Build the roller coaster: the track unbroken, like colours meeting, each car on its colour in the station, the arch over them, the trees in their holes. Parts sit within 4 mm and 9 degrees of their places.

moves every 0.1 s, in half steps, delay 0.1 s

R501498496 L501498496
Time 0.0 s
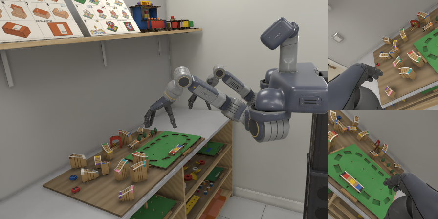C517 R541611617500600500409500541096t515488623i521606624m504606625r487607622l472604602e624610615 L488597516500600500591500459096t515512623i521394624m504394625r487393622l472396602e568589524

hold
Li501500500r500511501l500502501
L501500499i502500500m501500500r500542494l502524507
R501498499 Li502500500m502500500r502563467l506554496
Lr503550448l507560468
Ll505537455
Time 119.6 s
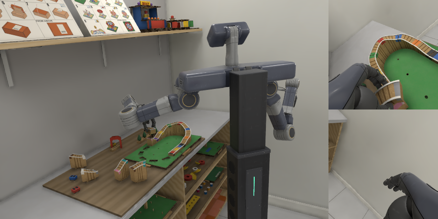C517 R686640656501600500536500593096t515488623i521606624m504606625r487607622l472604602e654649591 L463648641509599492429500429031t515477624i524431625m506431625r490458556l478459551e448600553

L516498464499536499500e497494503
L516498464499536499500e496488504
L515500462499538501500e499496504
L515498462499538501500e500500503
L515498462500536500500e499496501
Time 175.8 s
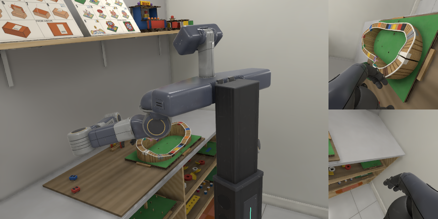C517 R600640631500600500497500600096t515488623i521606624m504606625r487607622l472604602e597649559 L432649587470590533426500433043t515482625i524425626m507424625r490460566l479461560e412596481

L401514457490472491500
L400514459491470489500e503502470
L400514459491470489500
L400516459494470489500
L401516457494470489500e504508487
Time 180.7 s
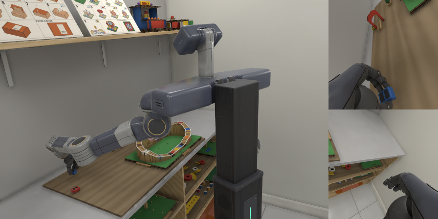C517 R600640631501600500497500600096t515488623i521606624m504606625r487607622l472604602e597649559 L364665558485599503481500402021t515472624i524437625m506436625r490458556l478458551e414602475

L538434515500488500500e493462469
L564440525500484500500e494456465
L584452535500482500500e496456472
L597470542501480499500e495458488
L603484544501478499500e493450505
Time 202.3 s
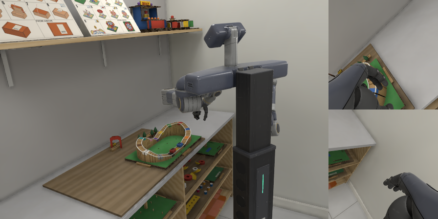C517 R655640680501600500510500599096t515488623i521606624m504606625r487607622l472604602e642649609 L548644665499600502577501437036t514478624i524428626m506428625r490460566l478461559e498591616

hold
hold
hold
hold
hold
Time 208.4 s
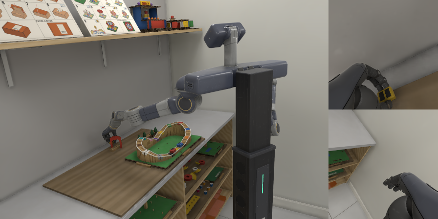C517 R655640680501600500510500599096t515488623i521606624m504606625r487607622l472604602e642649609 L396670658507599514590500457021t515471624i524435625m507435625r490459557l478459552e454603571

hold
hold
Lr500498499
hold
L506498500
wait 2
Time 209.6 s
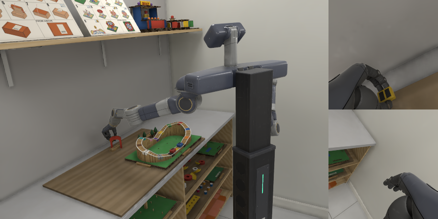C517 R655640680501600500510500599096t515488623i521606624m504606625r487607622l472604602e642649609 L397666658507599514588500452021t515471624i524435625m507435625r490457556l478458550e452601569

L512436492500532500500
L522438490501536499500
L530442487501538499500
L537452482500538500500e490486467
L543462479500538500500
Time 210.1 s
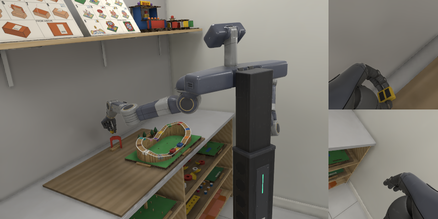C517 R655640680501600500510500599096t515488623i521606624m504606625r487607622l472604602e642649609 L402650656511599511569500428021t515471624i524435625m507435625r490457556l478458550e449598561

L546470479500538500500
L548480479501538499500
L550488477500538497500
L548494479499538499500
L548496479500538500500
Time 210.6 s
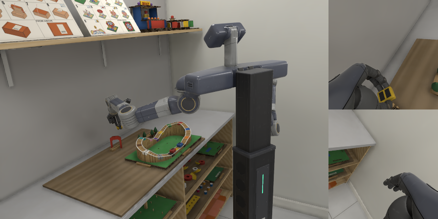C517 R655640680501600500510500599096t515488623i521606624m504606625r487607622l472604602e642649609 L414643651514599507539501408021t515471624i524435625m507435625r490457556l478458550e448598552

L548498479500538500500e502508486
L546500479500538500500e501506490
L547502480500538500500e501508496
L546500479500536497500
L546500479500536497500
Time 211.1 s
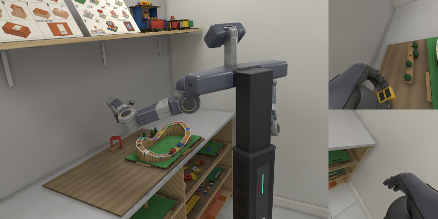C517 R655640680501600500510500599096t515488623i521606624m504606625r487607622l472604602e642649609 L427643645515599501503501400021t515471624i524435625m507435625r490457556l478458550e448601548

L544502481500538500500
L544500481500538500500
L546498482500538500500
L546500482500538500500e499498507
L546502482499538499500t502486496
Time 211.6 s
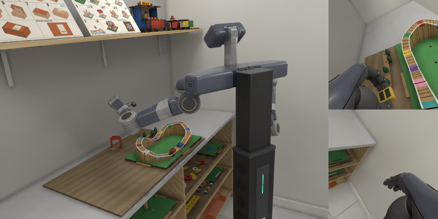C517 R655640680501600500510500599096t515488623i521606624m504606625r487607622l472604602e642649609 L439643640514599496468501405021t515471624i524435625m507435625r490457556l478458550e449604548

L544500481499538499500
L544500481500536500500
L546500479500536500500
L546500479500538500500
L544500481500538500500e499496516
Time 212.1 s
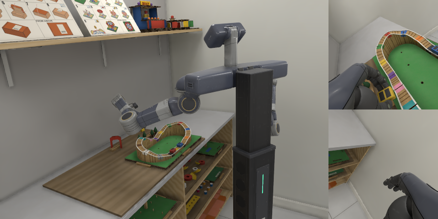C517 R655640680501600500510500599096t515488623i521606624m504606625r487607622l472604602e642649609 L451644635512599491437500423021t515471624i524435625m507435625r490457556l478458550e449604549

L544500481499538499500e499492513
L546500479499538499500
L547502480500538500500
L547502480500536500500
L548500479500536500500
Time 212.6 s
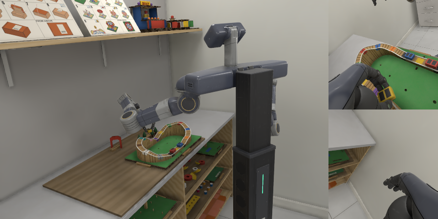C517 R655640680501600500510500599096t515488623i521606624m504606625r487607622l472604602e642649609 L463645629508599487413500451021t515471624i524435625m507435625r490457556l478458550e450604552

L548500479500538500500
L548502479499538499500
L550502477499538499500e501496517
L551500476500538500500
L551502476500536500500
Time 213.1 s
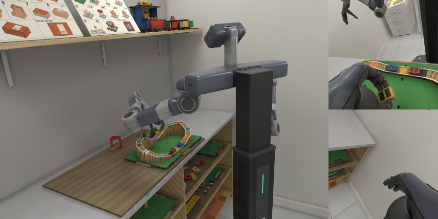C517 R655640680501600500510500599096t515488623i521606624m504606625r487607622l472604602e642649609 L477645624503599484401500485021t515471624i524435625m507435625r490457556l478458550e450605556

L554504476500536500500e501490520
L557508476500538500500e497476521
L555514474500538500500
L555524474499536499500
L554532476499536499500
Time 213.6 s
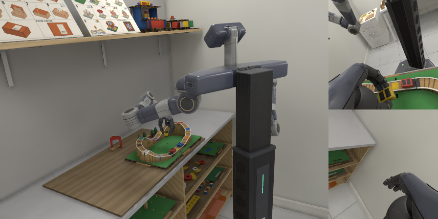C517 R656640680501600500510500599096t515488623i521606624m504606625r487607622l472604602e642649609 L491647617496599485402500521021t515471624i524435625m507435625r490457556l478458550e450603561

L547544478500536500500
L539552481500532500500e514518526
L525554487500522500500e512516519
L515552492500512500500e512520511
L507538495e507516501
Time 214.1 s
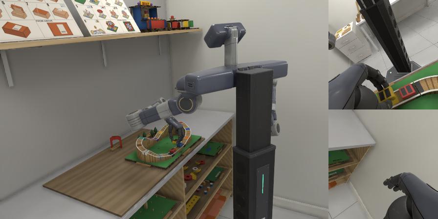C517 R656640680500600500510500599096t515488623i521606624m504606625r487607622l472604602e642649609 L503660613492599486413500549021t515471624i524435625m507435625r490457556l478458550e454608568

L503524497i499506499m499506498
L500510497
hold
hold
hold
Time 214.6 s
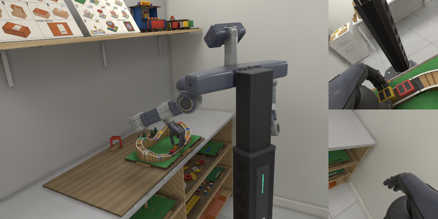C517 R656640680500600500510500599096t515488623i521606624m504606625r487607622l472604602e642649609 L504666612492599486414500551021t515471624i524434626m506434625r490457556l478458550e455611568

hold
L499500499
hold
hold
L500498497
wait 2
L499500499499502499500
L499502499497504500500
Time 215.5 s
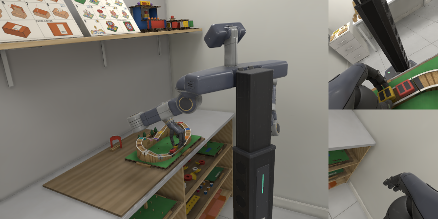C517 R656640680500600500510500599096t515488623i521606624m504606625r487607622l472604602e642649609 L503666612492599486414500551021t515471624i524434626m506434625r490457556l478458550e455611568

L500504500
L500506500
L500506497
L500506497
L500506497
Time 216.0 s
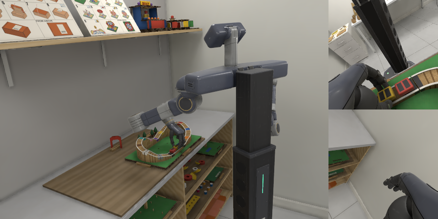C517 R656640680500600500510500599096t515488623i521606624m504606625r487607622l472604602e642649609 L503667612491598484415501552021t515471624i524434626m506434625r490457556l478458550e456611569

L500504497
L500502497
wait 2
Lt500493498i500504499m500502499
Lt499500500i500501500m500501500
Lt500501500i500498500m500498500
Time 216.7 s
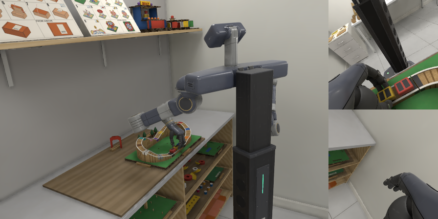C517 R656640680500600500510500599096t515488623i521606624m504606625r487607622l472604602e642649609 L503668612491598485415501552022t515471624i524435626m506435624r490457556l478458550e456612569

Lt500502500i500497500m500497500
Lt500502500i500497500m500496500
hold
Lm500497501
hold
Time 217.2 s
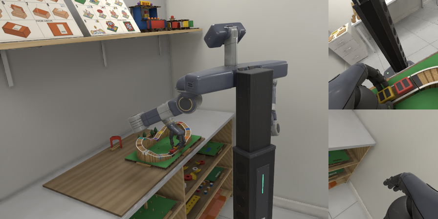C517 R656640680500600500510500599096t515488623i521606624m504606625r487607622l472604602e642649609 L503668612491598485415501552028t515474624i524431626m506433624r490457556l478458550e456612569

L500492497t500504500i500496500m500493502r500501502l500501501
L500478497m500496501r500502506l501502505
L496462499500494500500t500498500i500503499m501500500r500503510l501503509
L489448503500484500500t500491499i499507499m500505499r500502507l501502506e487478488
L475442507501474499500t500496500i500505500m500505500r500500504l500501504e483474480
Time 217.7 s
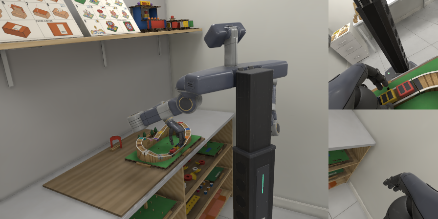C517 R656640680500600500510500599096t515488623i521606624m504606625r487607622l472604602e642649609 L502662612492598484413501549031t515476624i524431625m506428625r490460564l479461557e455610568

L458444511501468499500t500501500i500499500m500500501e481476470
L446452516503464500500t500496499i500502499m500502499
L440464519504464498500t500500501i500501500m500502500
L437474519504464498500t500497499i500502500m500503499
L439484517503462500500t501493498i500504499m500505499r500500497l501499498
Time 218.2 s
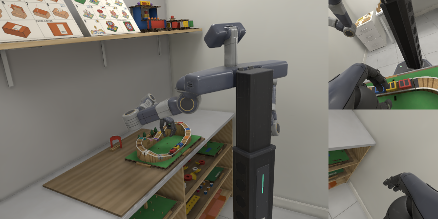C517 R656640680500600500510500599096t515488623i521606624m504606625r487607622l472604602e642649609 L489649617498599485402501520022t515471624i524434625m506433625r490459566l479461559e451605560

L441488517503462500500t500502500i500499500m500500501r500501500l501500500
L444490517503464500500m500499501r500500501l500500501e495492479
L444492517503464503500r500500502e493486481
L446494516503464503500
L447494517504464501500
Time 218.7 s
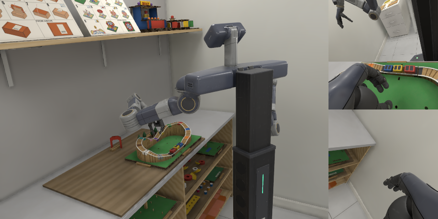C517 R655640680501600500510500599096t515488623i521606624m504606625r487607622l472604602e642649609 L473647623503599488401501484024t515472624i524434625m506434625r490460566l479461560e449603553

L447494517504462501500
L448494516503462503500
L450494514503464503500
L448492516503464503500e498492487
L448492516503464503500e497490489
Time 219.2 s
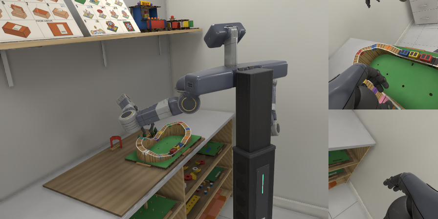C517 R655640680501600500510500599096t515488623i521606624m504606625r487607622l472604602e642649609 L459645628505600492413501450024t515473624i524434625m506434625r490460566l479461560e449603549

L448494516503464503500e498492487
L450494517503464503500
L450492517503464503500
L448492516503462503500
L448492516502462504500
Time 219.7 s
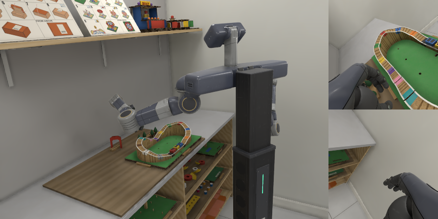C517 R655640680501600500510500599096t515488623i521606624m504606625r487607622l472604602e642649609 L444644633506600496436501423024t515473624i524434625m506434625r490460566l479461560e448601546

L447492517502464504500
L444492517502464504500e496486504
L443492519502464504500e497484503
L443494519502464504500e498488509
L440494519502462504500e498488511
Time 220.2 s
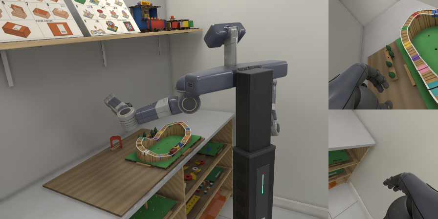C517 R655640680501600500510500599096t515488623i521606624m504606625r487607622l472604602e642649609 L428642639503600499466500406024t515473624i524434625m506434625r490460566l479461560e448598546

L435496522502462504500
L432500525500464503500
L435508522500466503500
L442516520502472504500
L457524515500480503500
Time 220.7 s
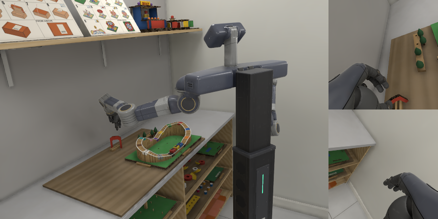C517 R655640680501600500510500599096t515488623i521606624m504606625r487607622l472604602e642649609 L410643645501600500500500400024t515473624i524434625m506434625r490460566l479461560e447595553

L478528507500488503500
L490522502
hold
hold
L503498497500500500500
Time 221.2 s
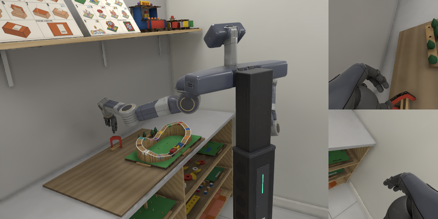C517 R655640680501600500510500599096t515488623i521606624m504606625r487607622l472604602e642649609 L405648647500600500507500400024t515473624i524434625m506434625r490460566l479461560e448597557

hold
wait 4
L504510498
L504524498
L501540499e505514507
L501546499t500496500i500503500m500504500
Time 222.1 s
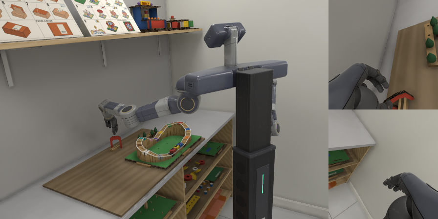C517 R655640680501600500510500599096t515488623i521606624m504606625r487607622l472604602e642649609 L405652647500600500507500400024t515473624i524434625m506434625r490460566l479461560e449599557

L501536499i500504500m500505500
L501520499t500496500m500505500
L501510499t500496500i500504500m500505500
Li500504500m500505500
Lt500497500i500504500m500504500
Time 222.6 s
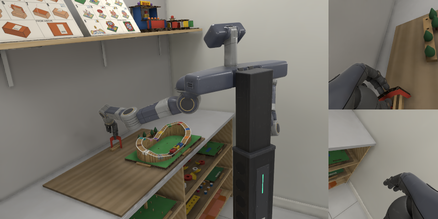C517 R655640680501600500510500599096t515488623i521606624m504606625r487607622l472604602e642649609 L405659647500600500508500400013t515467624i524439625m506441626r490460566l479461560e450602559

Lt500497500i500504500
Lt500496500
Lt500497499i500501500m500502499r500500499l500500499
Lt500494498i499502499m500505498r500500497l501500497
L503496497i499503499
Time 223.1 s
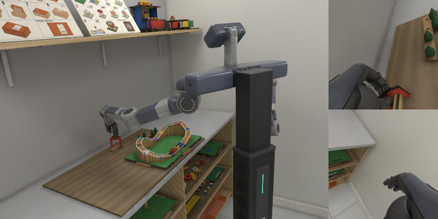C517 R655640680501600500510500599096t515488623i521606624m504606625r487607622l472604602e642649609 L405659647500600500508500400005t515463624i524443625m506444625r490460566l479461559e450602559

L503490497r500500497l501500497
L501484499r500500497l500500497
L501472499r500500497
L501464499r500500497l500500498
L501474499
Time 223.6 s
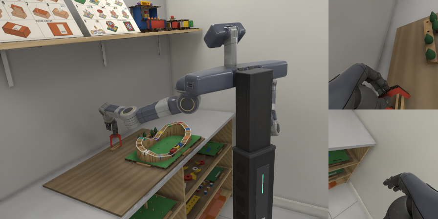C517 R655640680501600500510500599096t515488623i521606624m504606625r487607622l472604602e642649609 L405655647500600500508500400004t515463624i523443625m506445625r490460561l479461555e449601558

Lr500499498l500499498
hold
L500498497
L503494497r499499499l500499499
L503478497500502500500
L503460497500504500500
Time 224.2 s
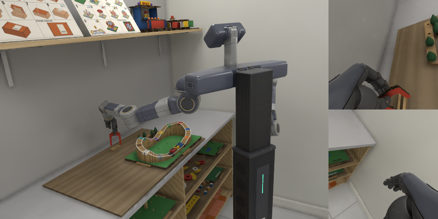C517 R655640680501600500510500599096t515488623i521606624m504606625r487607622l472604602e642649609 L405652647500600500507500400004t515463624i523444625m506445625r490459558l479460552e449599558

L508440497499506499500e493464502
L515426495496510499500
L535418488494512500500
L556420483496514499500
L578438476496516499500e492472461
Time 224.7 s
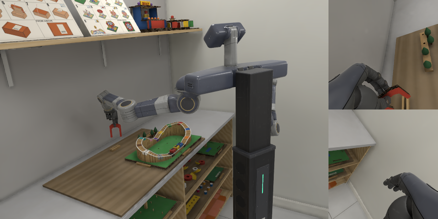C517 R655640680501600500510500599096t515488623i521606624m504606625r487607622l472604602e642649609 L409636646500600497500497400004t515463624i523444625m506445625r490458558l478459552e447591556

L592460472493518499500
L600482469493518499500
L605496470494518497500
L605502470493520499500e501500466
L605504470493520499500e500496479
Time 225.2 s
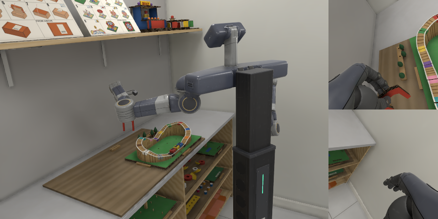C517 R655640680501600500510500599096t515488623i521606624m504606625r487607622l472604602e642649609 L434626638500600492484492402004t515463624i523444625m506445625r490458558l478459552e446587544

L603506469493520499500e501498484
L603506469493520499500e501498490
L603504469493520499500e501498493
L603504469493520499500e500496500
L603504469494520500500e500494508
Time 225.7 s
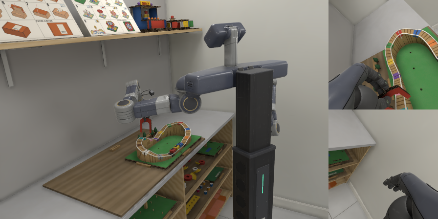C517 R655640680501600500510500599096t515488623i521606624m504606625r487607622l472604602e642649609 L465628629497599485464485408004t515463624i523444625m506445625r490458558l478459552e446586538

L605504470493518502500e498494511
L603508472493518502500e497494519
L602518470494518500500e499498526
L595534472494516500500e499506528
L582552474494514500500e500516533
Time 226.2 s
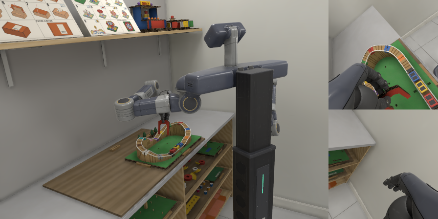C517 R656640680501600500510500599096t515488623i521606624m504606625r487607622l472604602e642649609 L490630622492598480450479416004t515463624i523444625m506445625r490458558l478459552e446584542

L564568480496512502500e500528527
L545576486497510500500e503536521
L526570491499508499500e503534511
L512558495500504500500
L504540496
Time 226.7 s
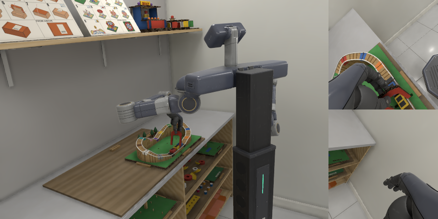C517 R656640680501600500510500599096t515488623i521606624m504606625r487607622l472604602e642649609 L506648617489597478441476423004t515463624i523444625m506445625r490458558l478459552e446592549

L501522496
L500510497
hold
hold
hold
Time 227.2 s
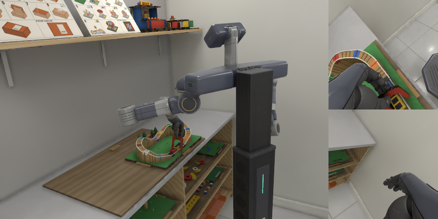C517 R656640680501600500510500599096t515488623i521606624m504606625r487607622l472604602e642649609 L506655617489597478441476423004t515463624i523444625m506445625r490458558l478459552e447595548

hold
hold
L499498499
hold
L499500499
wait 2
L500502497
L500506497
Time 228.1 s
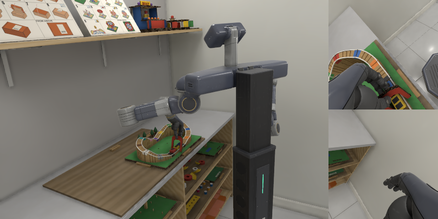C517 R656640680500600500510500599096t515488623i521606624m504606625r487607622l472604602e642649609 L506655617489597478441476423004t515463624i523444625m506445625r490458558l478459552e447595548

L501506499
L501504499
hold
L501500499
L501500499503500500500
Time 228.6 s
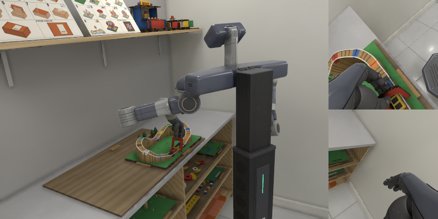C517 R656640680501600500510500599096t515488623i521606624m504606625r487607622l472604602e642649609 L506656617489597478441476423004t515463624i523444625m506445625r490458558l478459552e447596548

L500498497505500497500
L495498490512500492500
L492496482519500488500
L487498478523500486500
L489500479522500487500
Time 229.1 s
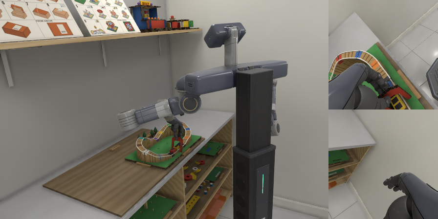C517 R656640680500600500510500599096t515488623i521606624m504606625r487607622l472604602e642649609 L505656616494599486440486421004t515463624i523443625m506445625r490458558l478459552e448599539

L490504481519500488500
L491506484516500491500e525518434
L494502489511500494500e516506461
Le506502487
hold
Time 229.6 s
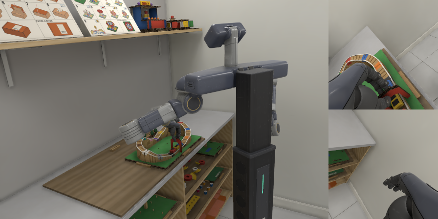C517 R656640680500600500510500599096t515488623i521606624m504606625r487607622l472604602e642649609 L503656612504600503440505421004t515463624i523443625m506445625r490458558l478459552e454605520

hold
L501506499
L501510499
L500510497
L500508497t499497499i500502499m500502499
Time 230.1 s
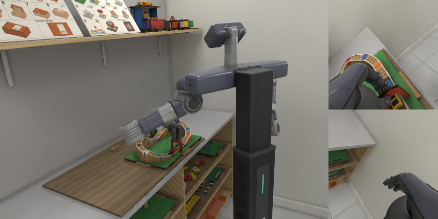C517 R656640680500600500510500599096t515488623i521606624m504606625r487607622l472604602e642649609 L503657612505600503440505421004t515463624i523443625m506445625r490458558l478459552e454606519

Lt500499500i500501500m500501500
Lt500501500i500499500m500499500
Lt500502500i500497500m500497500
hold
hold
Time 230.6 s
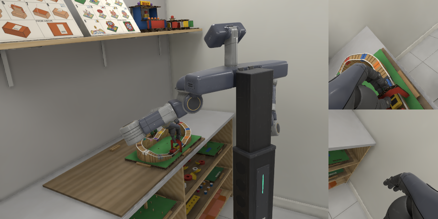C517 R655640680500600500510500599096t515488623i521606624m504606625r487607622l472604602e642649609 L503659612504600503440505421007t515465624i523442625m506444625r490458558l478459552e455606519

L500496497t500504500i500496500m500494500r500500502l500500502
L501486499r500500504l500501504
L499472501t500504501i500496501m500494501r500501503l500501503
L494462513500496500500t500511501i500489501m500488501r500500502l501502503
L489458530500488500500t500512500i500489500m500489500r500500502l501501503
